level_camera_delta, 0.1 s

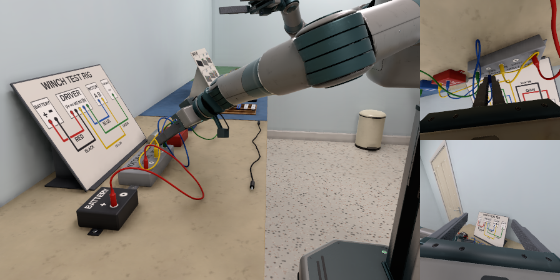R 79 -79 1255, -87 7 -50, -46 25 85, 128. L -139 303 908, -69 60 40, -50 0 -87, 10. Camera 1187, 0 32 95, 100 0 0

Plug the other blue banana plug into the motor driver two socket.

R500500500500500500500 L501501500500500501491
